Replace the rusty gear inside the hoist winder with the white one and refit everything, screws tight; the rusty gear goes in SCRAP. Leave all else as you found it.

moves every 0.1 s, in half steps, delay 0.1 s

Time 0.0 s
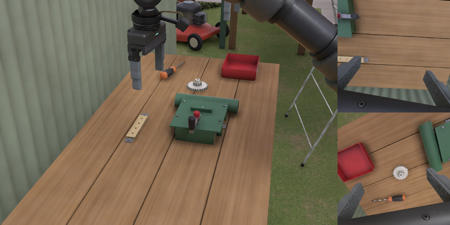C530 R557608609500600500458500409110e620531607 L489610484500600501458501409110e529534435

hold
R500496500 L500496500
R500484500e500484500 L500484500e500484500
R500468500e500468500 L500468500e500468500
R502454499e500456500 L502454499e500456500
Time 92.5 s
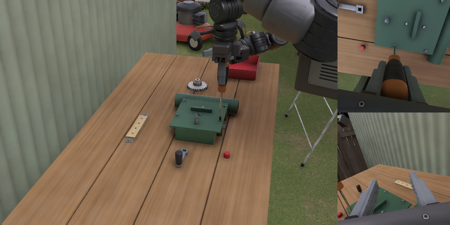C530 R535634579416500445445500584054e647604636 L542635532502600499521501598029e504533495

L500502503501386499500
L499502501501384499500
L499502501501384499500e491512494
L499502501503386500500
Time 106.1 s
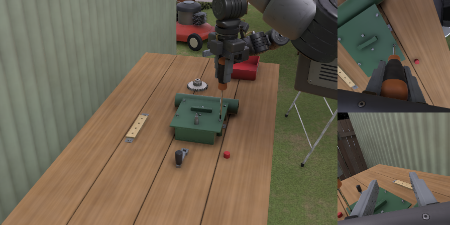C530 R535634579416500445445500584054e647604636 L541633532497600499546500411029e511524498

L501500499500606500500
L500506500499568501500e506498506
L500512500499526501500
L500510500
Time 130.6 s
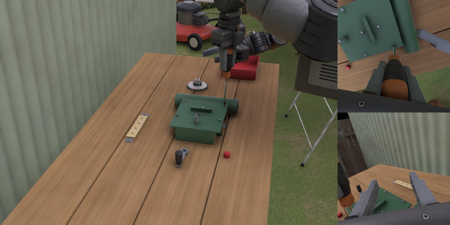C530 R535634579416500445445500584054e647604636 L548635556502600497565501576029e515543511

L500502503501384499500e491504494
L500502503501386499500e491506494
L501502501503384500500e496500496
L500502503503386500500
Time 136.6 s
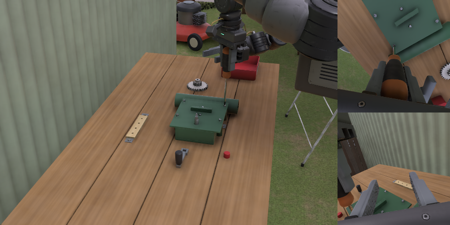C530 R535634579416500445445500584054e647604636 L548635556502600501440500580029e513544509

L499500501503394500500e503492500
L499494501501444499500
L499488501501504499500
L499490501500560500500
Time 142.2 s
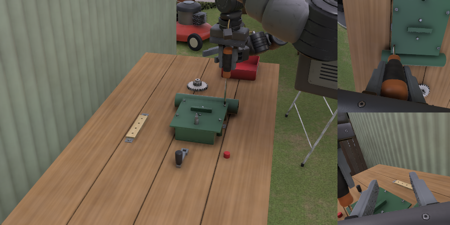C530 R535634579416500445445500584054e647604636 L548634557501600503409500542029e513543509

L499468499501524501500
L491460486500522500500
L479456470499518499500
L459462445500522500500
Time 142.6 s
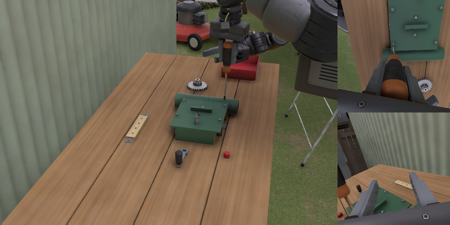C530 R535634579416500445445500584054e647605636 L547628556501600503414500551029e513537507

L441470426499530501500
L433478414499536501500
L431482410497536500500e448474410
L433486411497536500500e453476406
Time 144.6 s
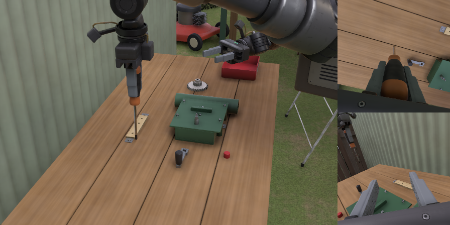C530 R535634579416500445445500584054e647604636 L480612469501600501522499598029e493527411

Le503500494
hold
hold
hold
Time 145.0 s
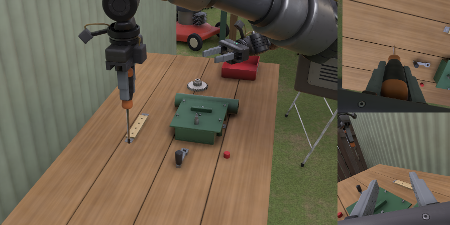C530 R535634579416500445445500584054e647605636 L478612466500600500527500596029e494527409

hold
B502500505
B508500518
L500500500 B515500537
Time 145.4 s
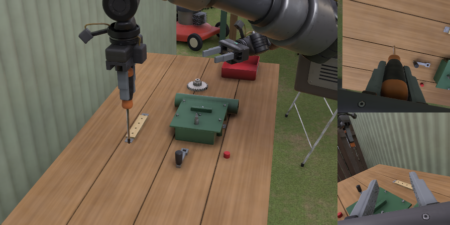C530 R535634578417500445445500583054e646605636 L478612465500600500527500596029e494527409

R493502499 L496502499 B521501553
L493504495501500499500 B525501561
B524501559
B520501549
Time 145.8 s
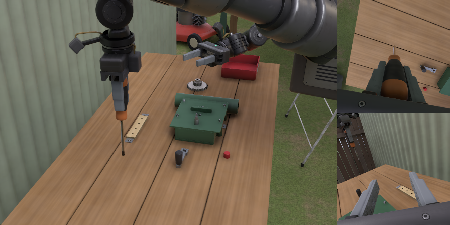C530 R515634569425500434434500575054e618605642 L475612449500600500513500599029e499528395

B513501534
L507494503 B505500513
R508498505 L505496504
L503496505
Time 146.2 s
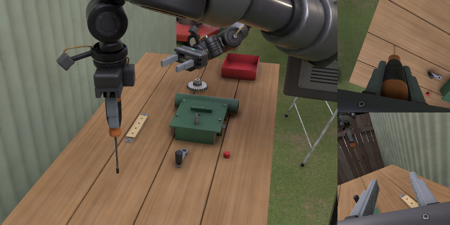C530 R501634560432500426426500568054e596605643 L474612436501600501503499600029e504528385

hold
hold
hold
hold
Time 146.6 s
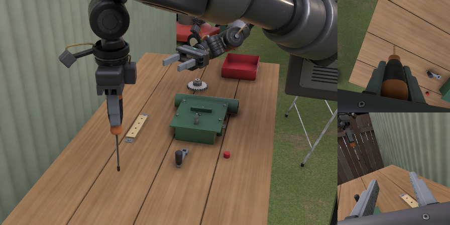C530 R503634561432500427427500568054e597605643 L474612437500600500503500600029e503528386

hold
hold
hold
hold
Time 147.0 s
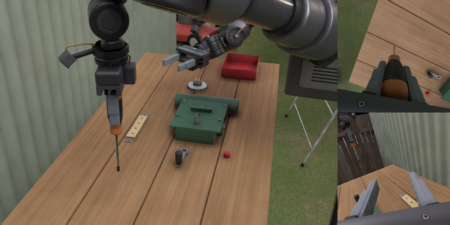C530 R503634561432500427427500568054e597605643 L474612437500600500503500600029e503528386

hold
R501498497499500498500
R502498492497498495500
R501496486492496491500
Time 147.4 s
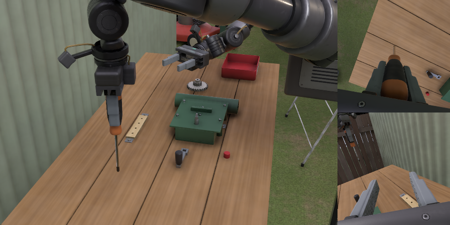C530 R503634561432500427427500568054e597605643 L474612437500600500503500600029e503528386

R501496478490494487500
R502494473487492482500e482496497
R502492468485492479500e477492498
R504492465483490476500e476494496
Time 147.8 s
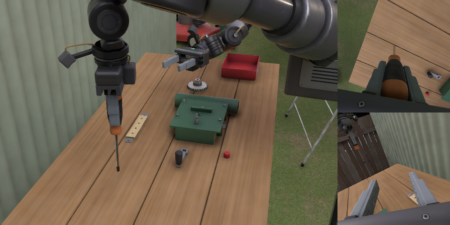C530 R503633557434501424425509565054e595604643 L474612437500600500503500600029e503528386

R507492458482490471500e476494496
R509490454482488467500e471492495
R512488450480486463500e468490494
R513490449480486460500e465488493
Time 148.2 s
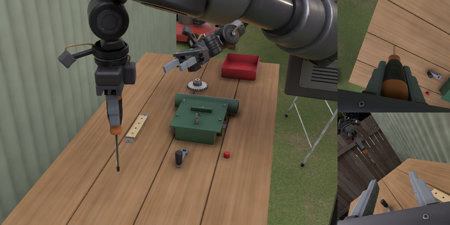C530 R504631548441504419425536556054e590603642 L474612437500600500503500600029e503528386

R516490446480486456500e461486491
R519492444482486452500e459482490
R523490441482486448500e456478490
R528492443484486444500e458478489
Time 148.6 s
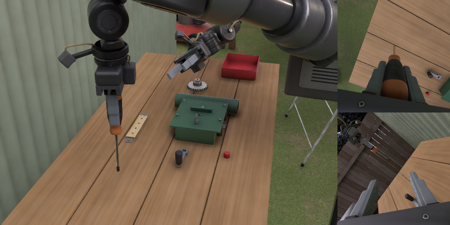C530 R507629536452508413436565541054e582600640 L474612437500600500503500600029e503528386

R531494443487486440500e457478487
R533496447491486440500e454472486
R537498449494488438500e450466484
R541500451499492433500e452464483
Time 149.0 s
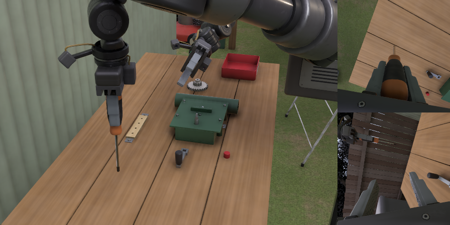C530 R512628526464515408462588529054e572595638 L474612437500600500503500600029e503528386

R544504457502494431500e453462482
R547506462506496430500e452458480
R549510470511500430500e454456479
R549514477515504432500e456452478
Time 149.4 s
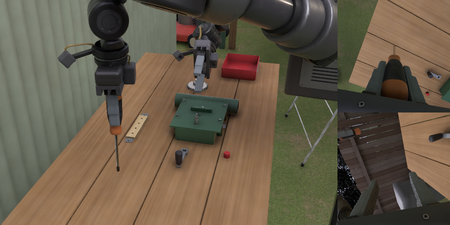C530 R522629515483530406513595528054e562587634 L474612437500600500503500600029e503527386

R549516484520506434500e455450473
R549518491523510434500e457446472
R546520498527516437500e460442473
R544522506530520439500e462444469
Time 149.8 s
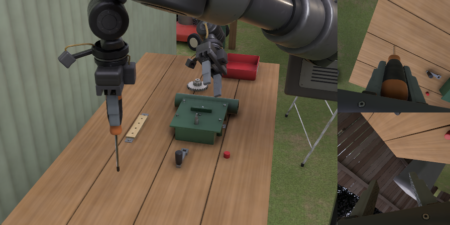C530 R533632511497547412557573538054e553577629 L474612437500600500503500600029e503528386

R540524515535524443500e464440468
R538524524536528447500e469442469 Le502500499
R535522530538530451500e472440470
R531520535538534455500e476444468
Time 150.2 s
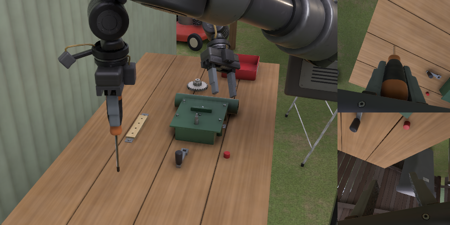C530 R541637514507566425587533537054e546565623 L474612437500600500503500600029e504528386

R525520541540536461500e477442467
R521518546538538467500e482442467
R516516549539540471500e483442466
R514514553539542476500e485446465
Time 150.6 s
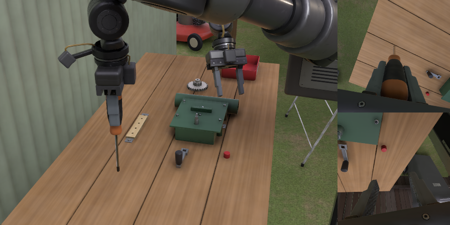C530 R547641522511582444599498517054e542553616 L474612437500600500503500600029e503527386

R509510553537542480500e489448467
R506506552533542485500e493450469
R505504553533542489500
R502500553531540493500
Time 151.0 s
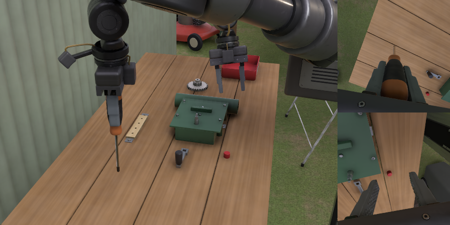C530 R549644534510593464597483483054e540542609 L474612437500600500503500600029e503527386

R498498550528538497500
R497496549527534498500
R498496546523532500500
R497494542520530502500
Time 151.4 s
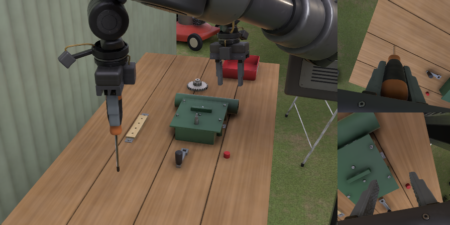C530 R549643545506598482588486454054e539534604 L474612437500600500503500600029e503527386

R496492535517526501500
R497492533515522502500
R496494528514520503500
R498494520511516503500
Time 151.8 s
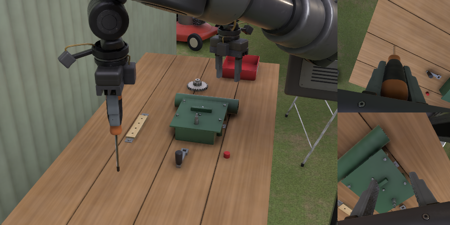C530 R548642553502600494577494436054e539528600 L474612437500600500503500600029e503527386

R498494515507512503500
R498496513504508502500
R500500507503504501500
hold
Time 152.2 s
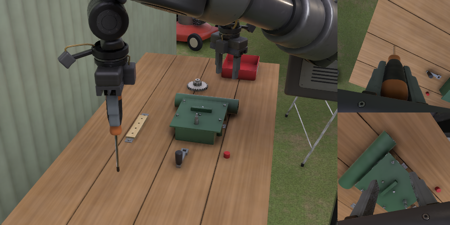C530 R547641556500600499570500429054e540526598 L474612437500600500503500600029e503527386

hold
R500530500500500500466e485542509
R502560499e472584515
R500572500e473606521
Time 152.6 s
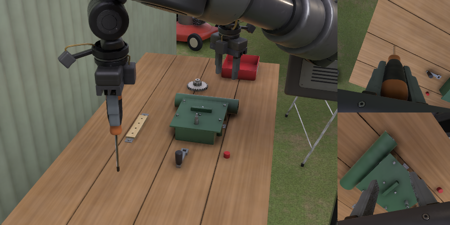C530 R547643556500600500570500428054e538529598 L474612437500600500503500600029e503527386

R500564500e481592519
R501538502
hold
hold
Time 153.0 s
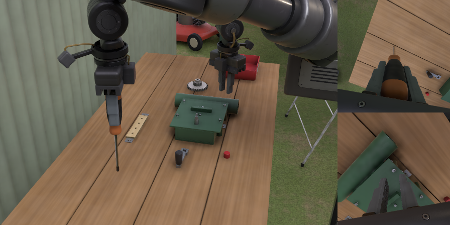C530 R547656557500600500570500428020e534547602 L474612438500600500503500600029e503527386

hold
R500500500
hold
hold
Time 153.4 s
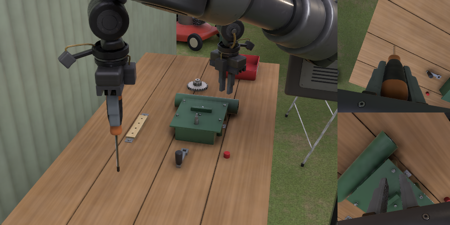C530 R548656556500600500570500428020e534547602 L474612437500600500503500600029e503527386

hold
R501520497500492500500e497532507
R498540497500486500500e497566514
R496548498500486500500
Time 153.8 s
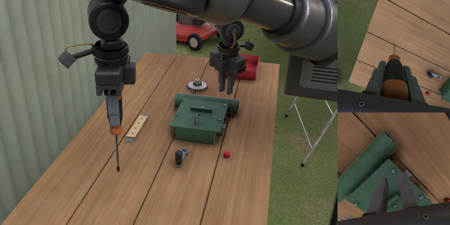C530 R548657556500600500571500430020e534549602 L474612437500600500503500600029e503527386

R496542498500488500500
R499534498500490500500
R501528497e504542510
R502516499e505536516
